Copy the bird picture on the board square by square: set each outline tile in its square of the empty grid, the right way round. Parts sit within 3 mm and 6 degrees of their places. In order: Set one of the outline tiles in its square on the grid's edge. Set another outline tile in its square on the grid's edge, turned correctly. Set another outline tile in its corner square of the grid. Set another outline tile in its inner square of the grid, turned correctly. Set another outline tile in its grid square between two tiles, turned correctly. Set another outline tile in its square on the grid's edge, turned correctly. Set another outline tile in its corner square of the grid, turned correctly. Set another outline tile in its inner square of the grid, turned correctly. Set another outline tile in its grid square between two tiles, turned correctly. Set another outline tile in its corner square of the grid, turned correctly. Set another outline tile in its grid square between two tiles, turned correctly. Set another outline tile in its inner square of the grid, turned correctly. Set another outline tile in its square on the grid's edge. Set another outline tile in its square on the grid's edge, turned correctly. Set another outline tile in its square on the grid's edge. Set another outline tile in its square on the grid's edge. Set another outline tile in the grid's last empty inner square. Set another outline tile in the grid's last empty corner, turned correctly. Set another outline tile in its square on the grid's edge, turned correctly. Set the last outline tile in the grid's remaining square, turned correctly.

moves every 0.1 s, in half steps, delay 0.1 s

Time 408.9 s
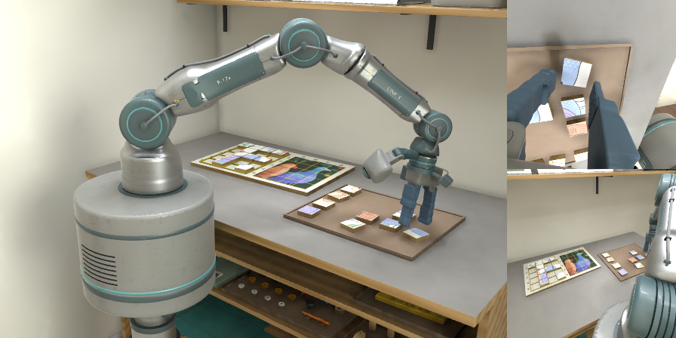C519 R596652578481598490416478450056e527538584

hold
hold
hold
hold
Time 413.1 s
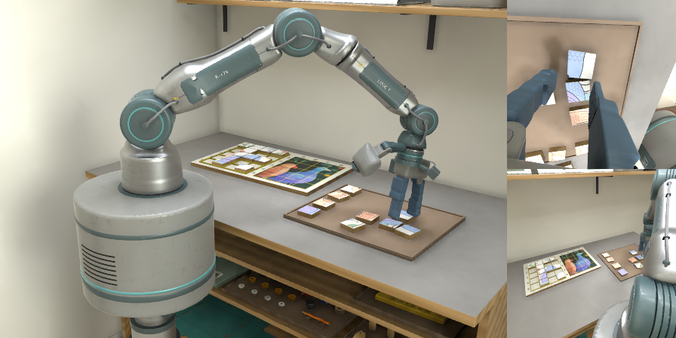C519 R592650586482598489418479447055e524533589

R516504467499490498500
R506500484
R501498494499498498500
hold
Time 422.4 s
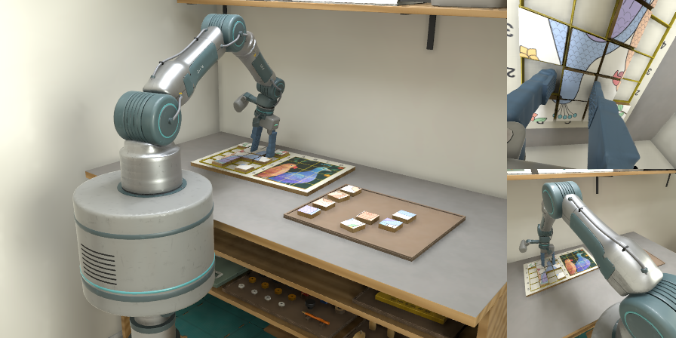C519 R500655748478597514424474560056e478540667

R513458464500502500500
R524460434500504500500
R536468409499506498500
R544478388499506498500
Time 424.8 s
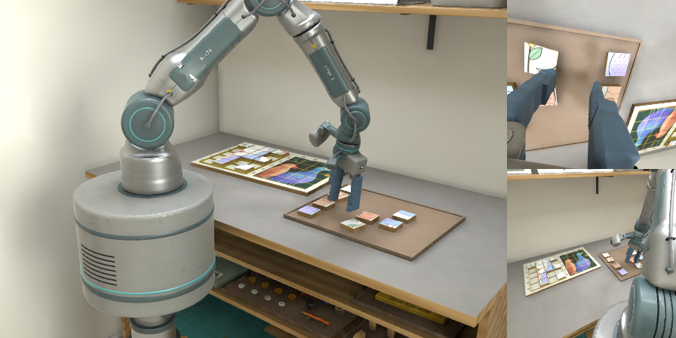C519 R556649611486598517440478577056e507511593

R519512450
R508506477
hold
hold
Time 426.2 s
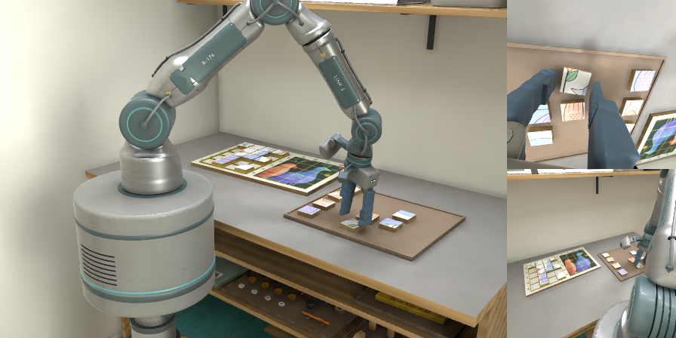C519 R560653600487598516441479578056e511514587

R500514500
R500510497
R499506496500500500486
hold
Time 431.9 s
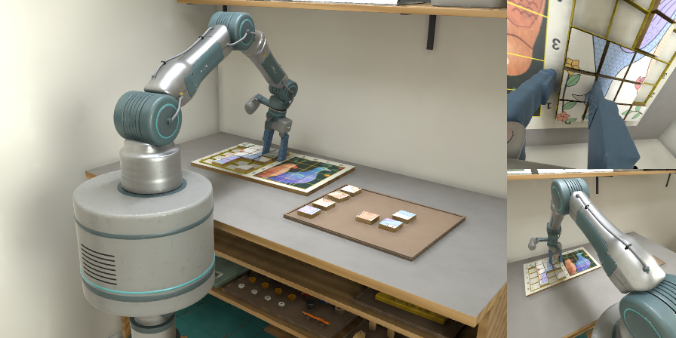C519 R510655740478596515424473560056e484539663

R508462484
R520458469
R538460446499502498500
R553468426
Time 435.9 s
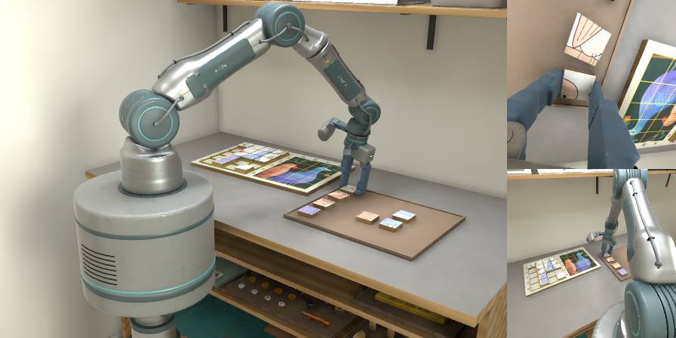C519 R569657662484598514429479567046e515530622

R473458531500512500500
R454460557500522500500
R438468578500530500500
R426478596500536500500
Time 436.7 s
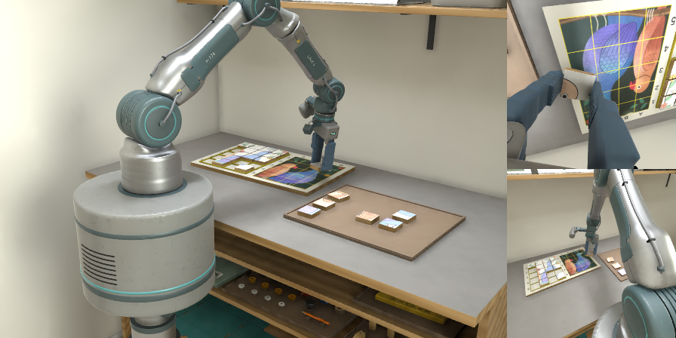C519 R547646690491598518459480589046e498519634

R417498605503544500500
R417496605502544499500
R417496605502542499500
R417496605500542500500
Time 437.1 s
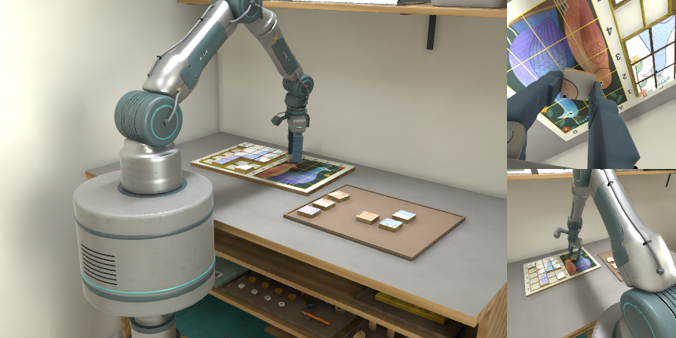C519 R530646712498598520489480597046e486518645

R418498602500542500500
R418500599502542499500
R418504599503544500500
R418508599503544500500
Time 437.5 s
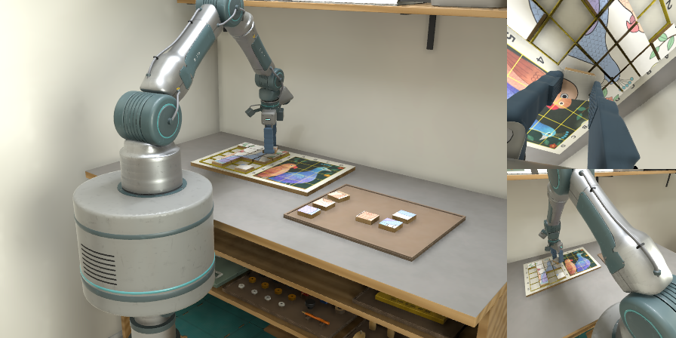C519 R512646735504598519520481596046e474523657

R419510596502542499500
R423512589502540499500
R433512579501536502500
R452508556501526502500
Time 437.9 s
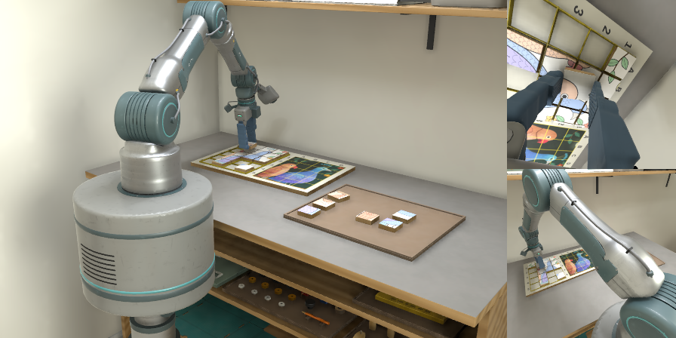C519 R495649756510598517548480585046e463533669

R470504534503516500500
R486500515503508500500
hold
R500496497500500500500
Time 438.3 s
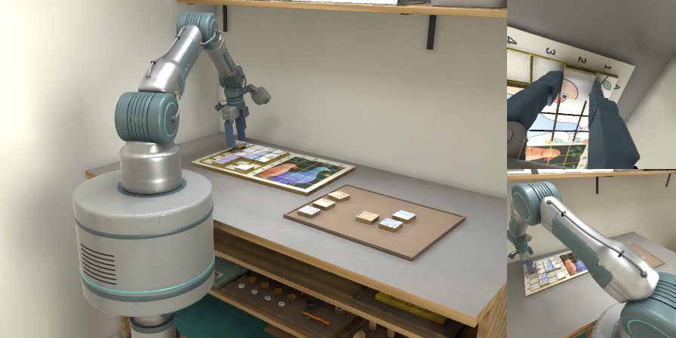C519 R487651765512598516560480577046e459540674

R500496497
hold
R500498497
R502504496503500498500
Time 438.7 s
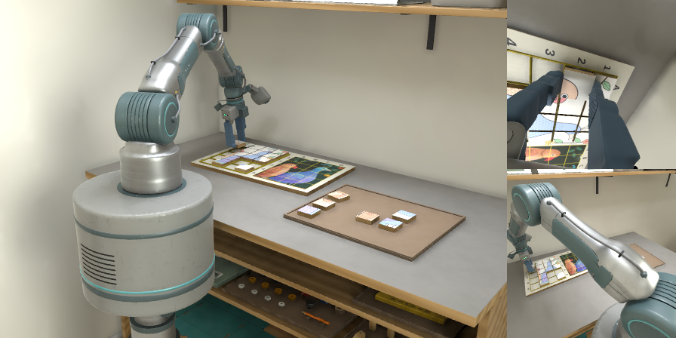C519 R487651765512598515560480578046e459540674

R504512495506500498500
R503514493508500497500
R501512494507500495500
R500506497
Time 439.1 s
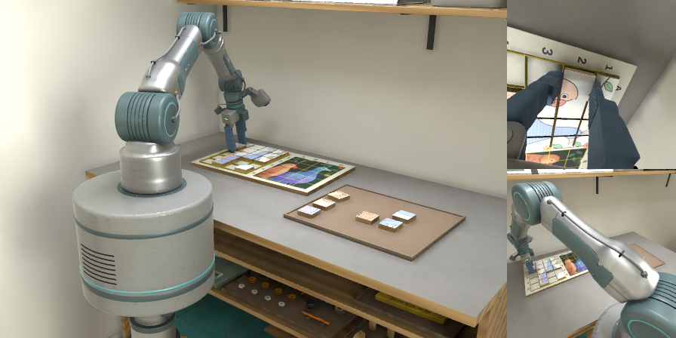C519 R488654764514597519560476577046e459539674

R500504497500500500510
R500502497
hold
hold
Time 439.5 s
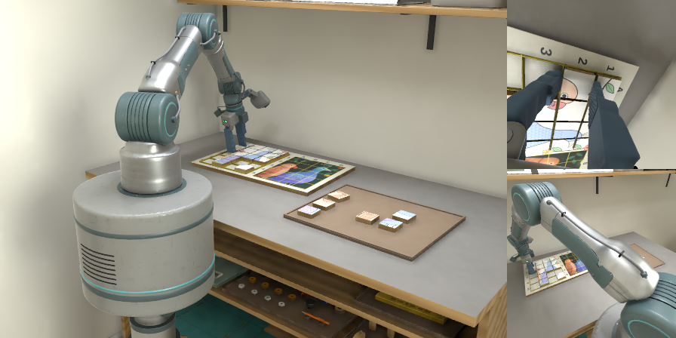C519 R487655764515597520559475577055e458540674

R500496497
R500484497
R501472494
R509460481
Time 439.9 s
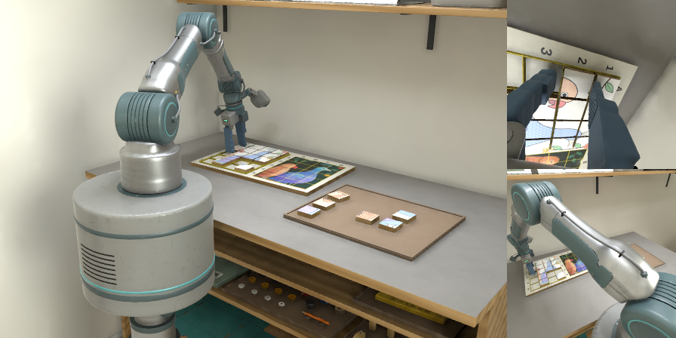C519 R487654764515597520559475577056e458539674

R521458463
R538460439
R552470414
R563478395
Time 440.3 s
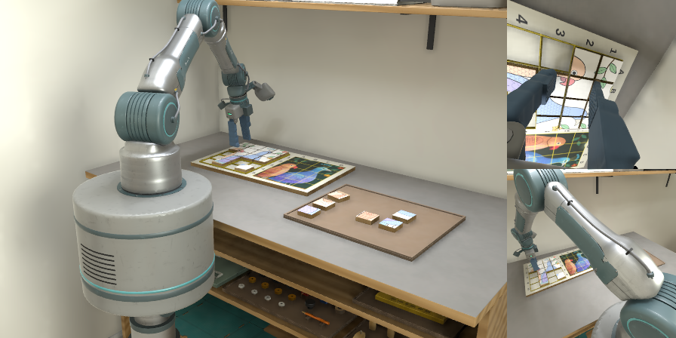C519 R493646755515597520559475576056e460530669

R570486384
R572492380498502501500
R571496382
R571498382496500501500
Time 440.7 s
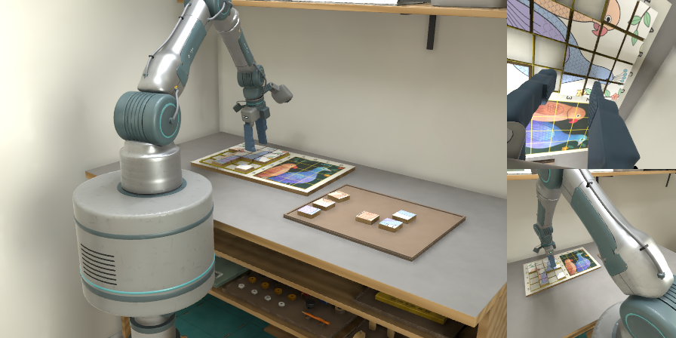C519 R508644731514597520560475576056e468518656

R570498380
R570498380
R571498382
R572498383498502501500
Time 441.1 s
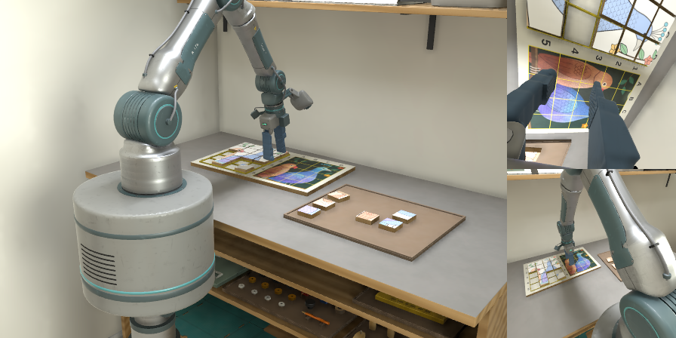C519 R523644706514597519560476577056e476510644

R569498383
R569498383497502500500
R569498383
R569498383
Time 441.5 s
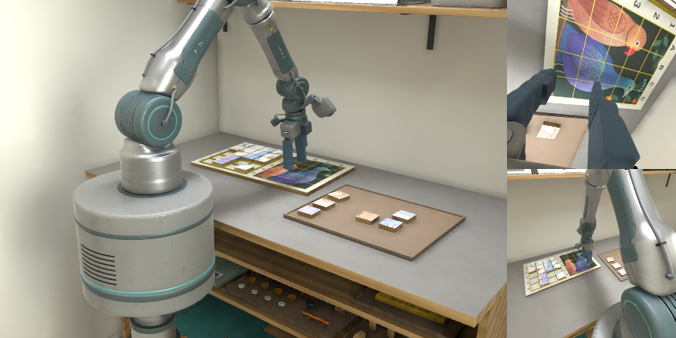C519 R539644681513597519561477576056e485507631

R568498381497500500500
R568498381
R569500383497502500500
R569504383497502500500
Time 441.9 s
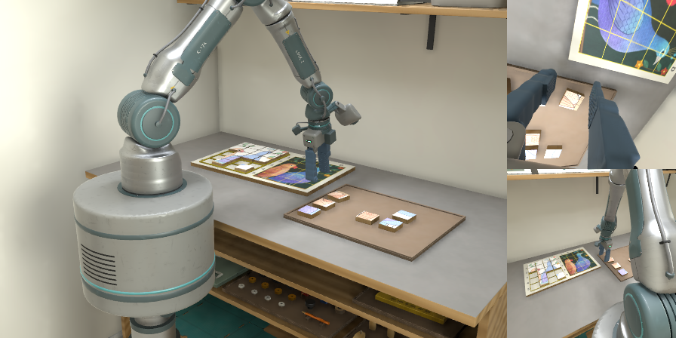C519 R554644656513597518561478576056e493506618

R569508383
R569514383497500500500
R569520386
R562524393497502500500
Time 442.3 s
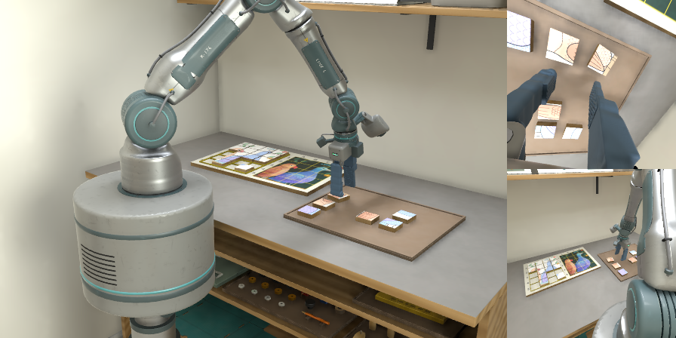C519 R570647631513598517561479576056e503509605

R554524403
R538518429497500500500
R525510456
R511504480
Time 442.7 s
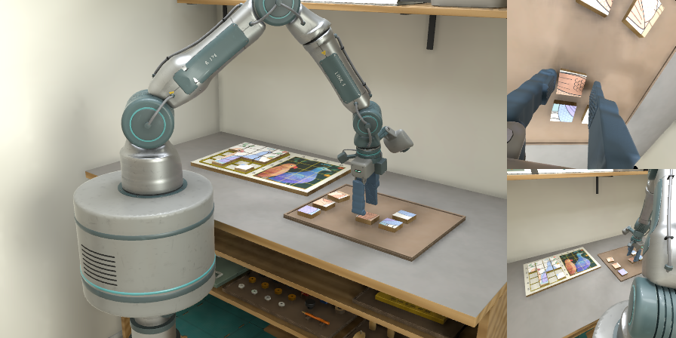C519 R581652613512598517562479576056e511515595

hold
hold
R497496500
hold
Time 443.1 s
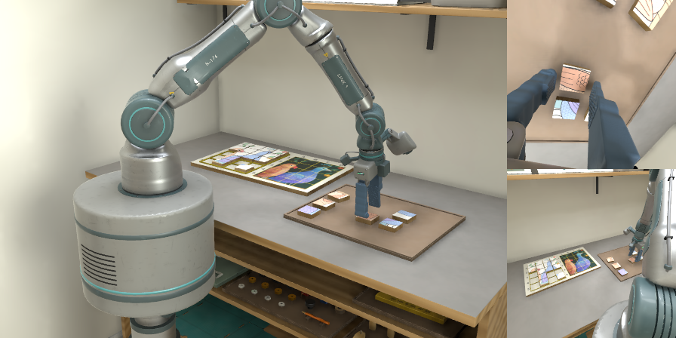C519 R582652612513598516562480576056e512516594

hold
R496496501
R494496502
hold
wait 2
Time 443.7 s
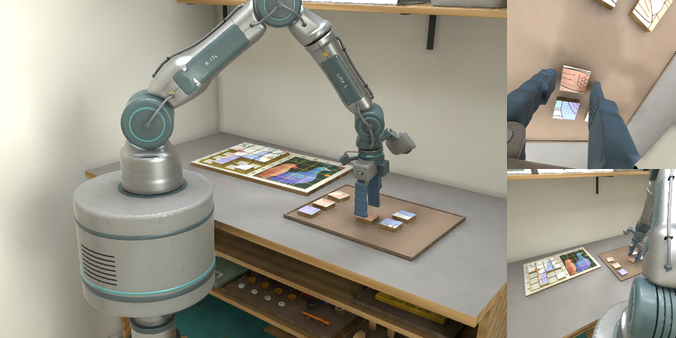C519 R581652612513598516562480576056e512516594

R497510500
R497522500
R497524500
R497516500
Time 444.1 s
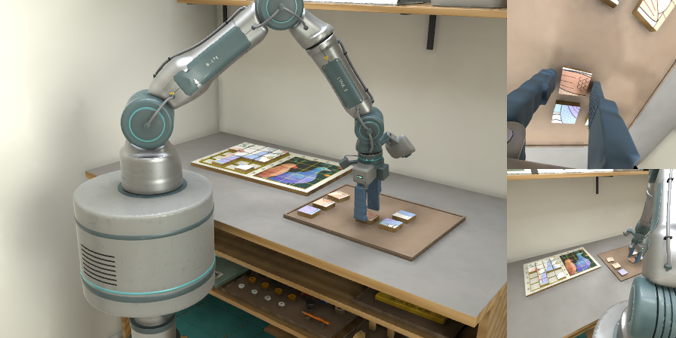C519 R581655612513598516562480576056e513518594

R496508498
R493506497500500500486
R495502496
hold
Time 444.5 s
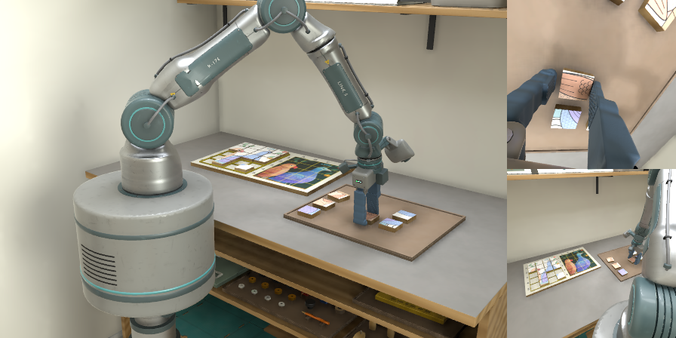C519 R581658612513598516562480576050e515519594

hold
R497494500
R497484500500500500493
R497472502500500500504
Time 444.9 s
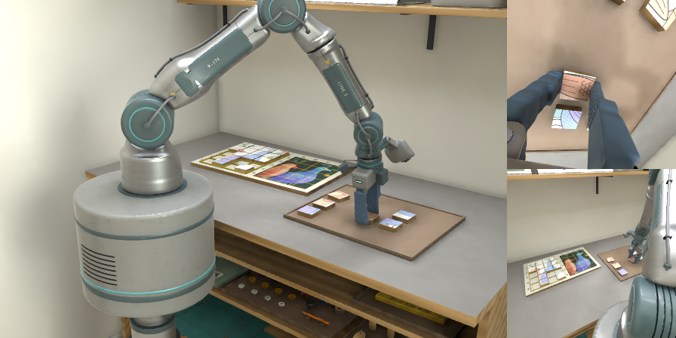C519 R581658612513598516562480576046e515519594

R486462512
R474456528
R454460552
R440468574
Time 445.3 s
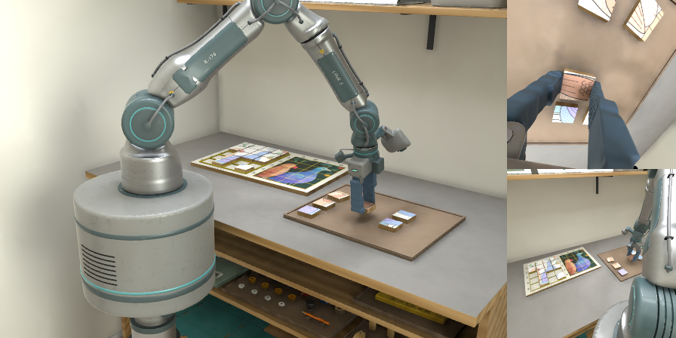C519 R577650616513598516562480576046e510514595

R427480591
R420486598
R415492599501498502500
R414496600
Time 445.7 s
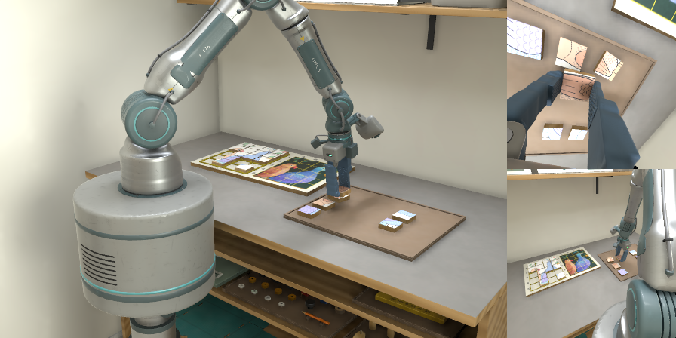C519 R562646635513598515562480576046e501507605

R415498602
R415498602
R415496602
R415496602
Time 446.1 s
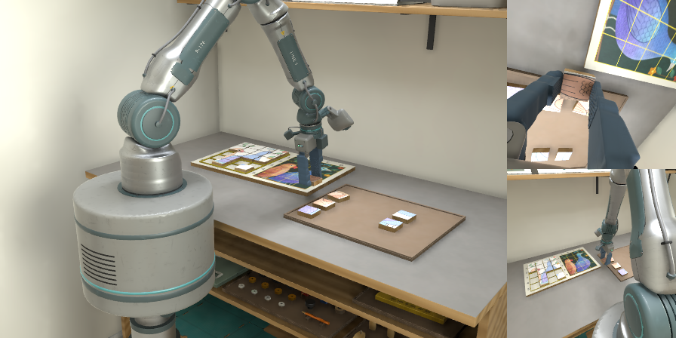C519 R543647657513598515561480577046e492504617

R417496600
R415498602
R415498602
R415498602
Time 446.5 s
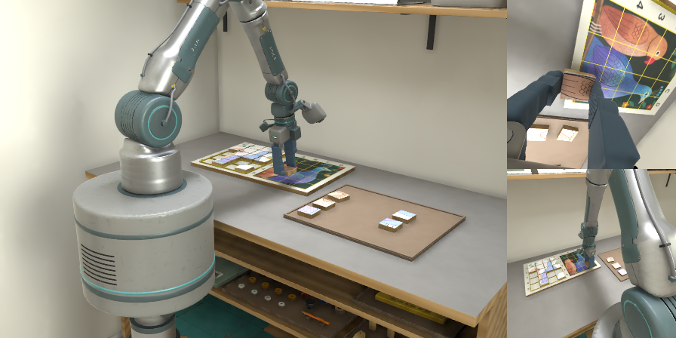C519 R526646678513598515561480577046e482504629

R417498600503498500500
R418496602
R417496600
R415498602
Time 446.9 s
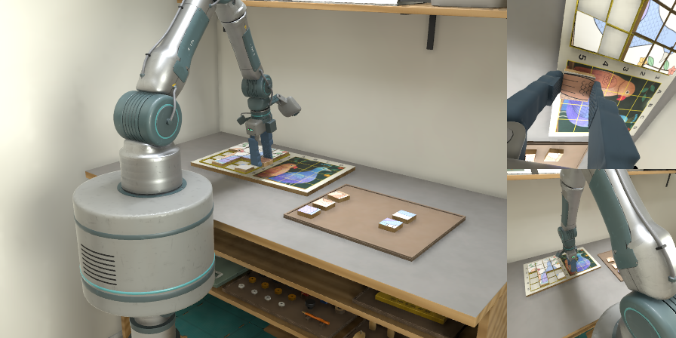C519 R508646700513598516561480577046e472505641

R417502600
R417504600501498502500
R417506600
R418510599
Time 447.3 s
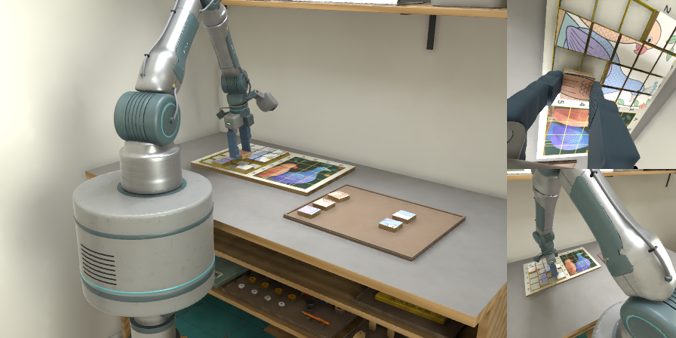C519 R490647722513598515560480577046e462511652

R425512592
R434510581
R453506558
R469504536
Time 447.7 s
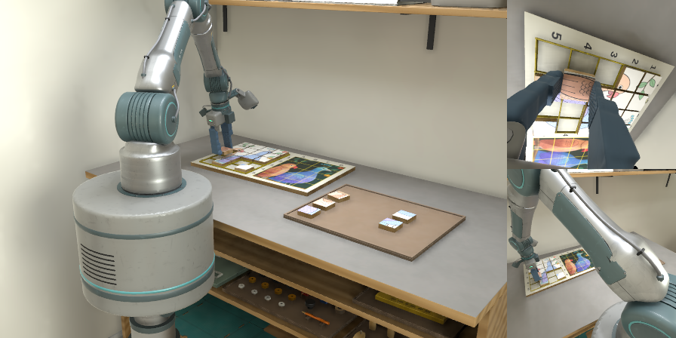C519 R474650741512598515560480577046e453519663

R486500515
hold
hold
hold
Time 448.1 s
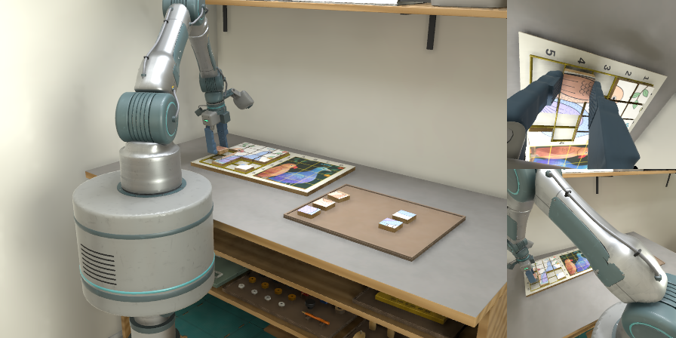C519 R471651744512598516560480577046e451522665

hold
hold
R503498498
R505498497
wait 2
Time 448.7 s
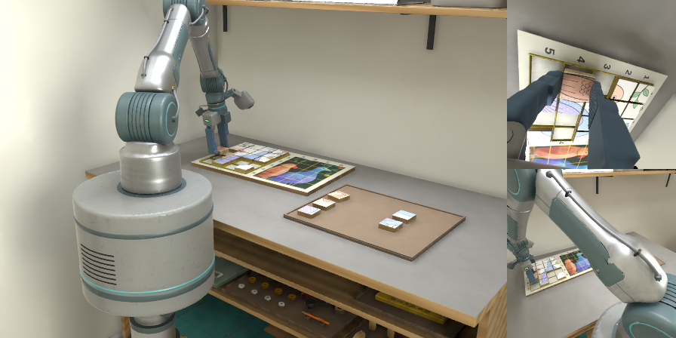C519 R472651744512598516560480577046e451522665

hold
R499508498
R499518498501500502500
R499520498
R500514497
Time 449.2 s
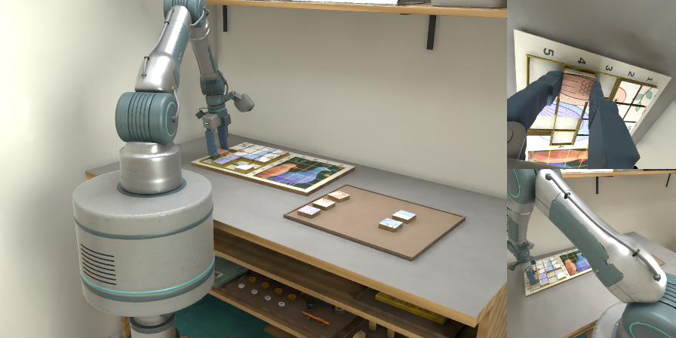C519 R472654744512598516560480577046e451523666

R500510497
R500506497500500500510
R500502497
hold
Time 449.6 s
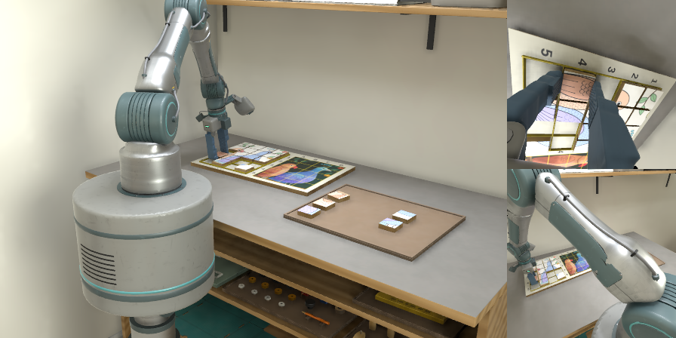C519 R472656744511598516560480577047e452525667

hold
R500494497
R500484497
R501472494
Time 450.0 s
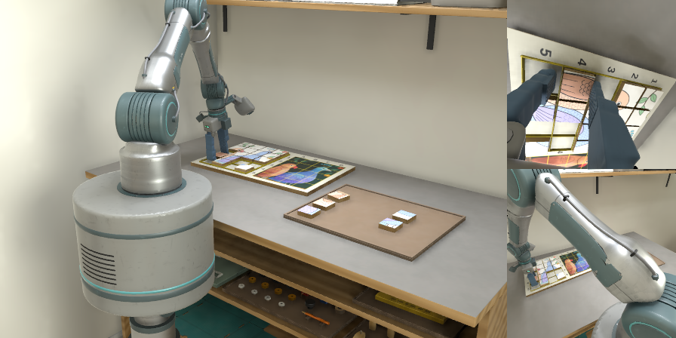C519 R472656744511598516560480577056e452525667

R511462485
R525458470
R545460446
R563468423
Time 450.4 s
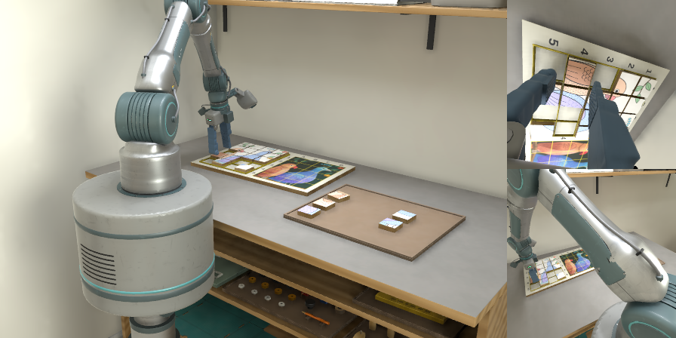C519 R475649740512598517560480577056e452520663

R576478407500502500500
R583486400
R585492396
R585496396
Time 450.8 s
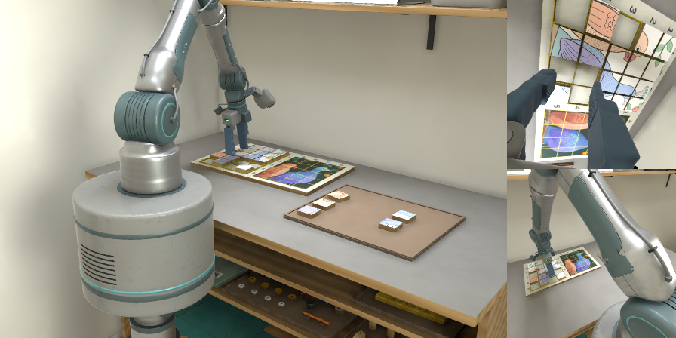C519 R492645720511598517561480577056e460511652

R585498396
R587498397
R587498397
R585498396
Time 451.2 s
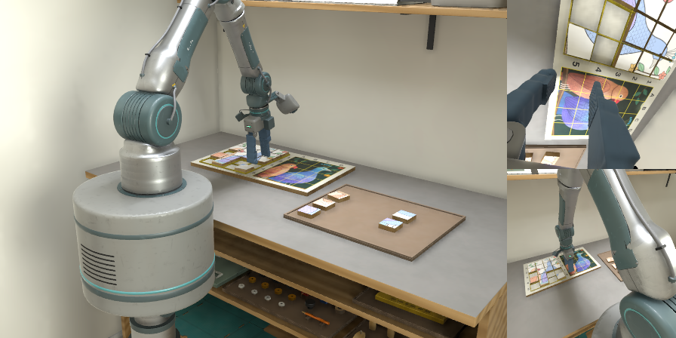C519 R511645699511598517561480577056e471506641

R585498396499502498500
R585498396
R584498397
R584498397
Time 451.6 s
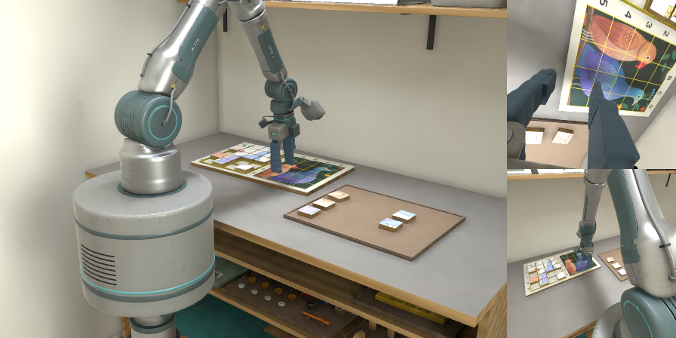C519 R529645677511598517561479576056e481503630

R585498396
R585498396
R584498397
R585498398496502498500
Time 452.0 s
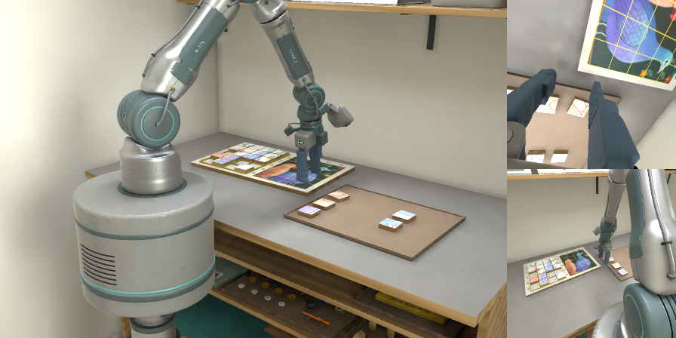C519 R548645655511598517561479576056e491504618

R585498398
R584500397
R584502397
R582506398
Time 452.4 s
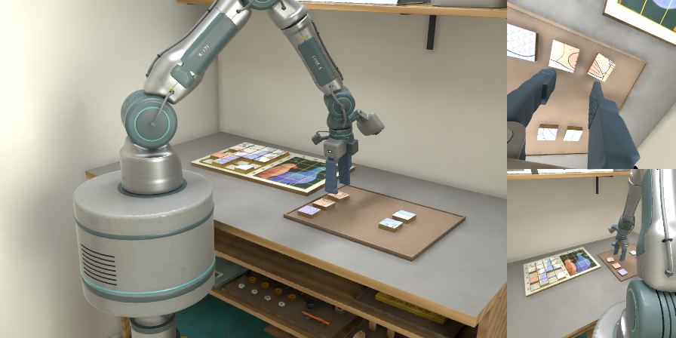C519 R567645633512598516562480576056e500507606

R582514398
R583520400
R578522406
R566520417
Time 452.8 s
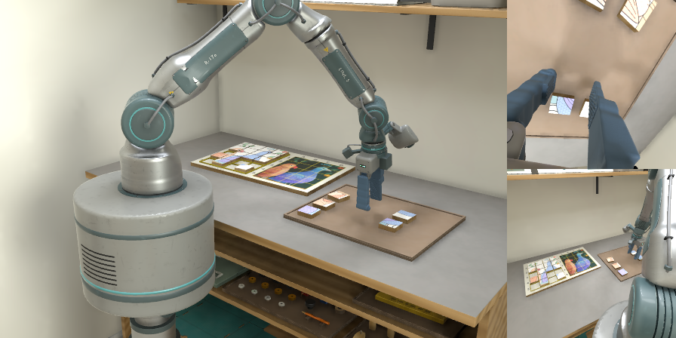C519 R585649612512598516562480576056e511515595

R548516439
R530510462500502497500
R515504482
hold
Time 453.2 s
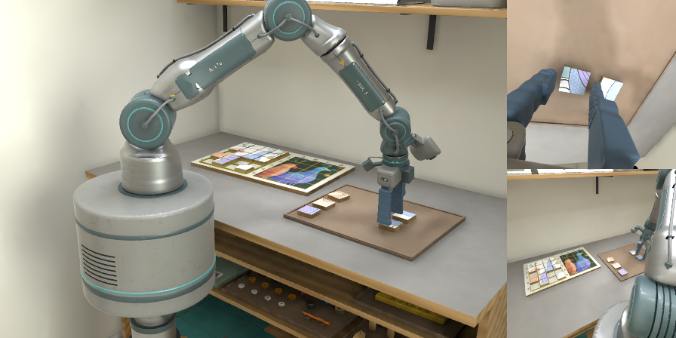C519 R595652600512598517562479576056e518523587

hold
hold
hold
hold
R494496502
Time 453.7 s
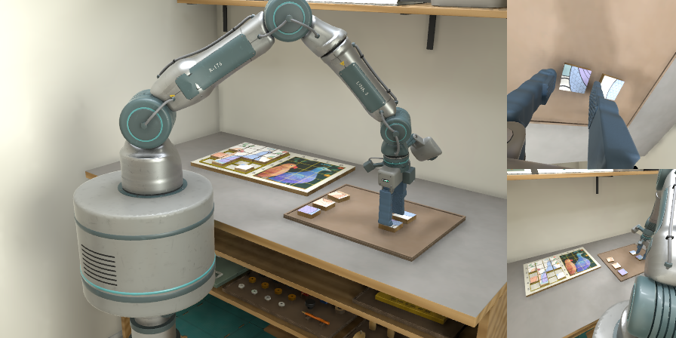C519 R595653600513598516562479576056e518523587

hold
hold
hold
R497506500500502500500
R497516500499504498500
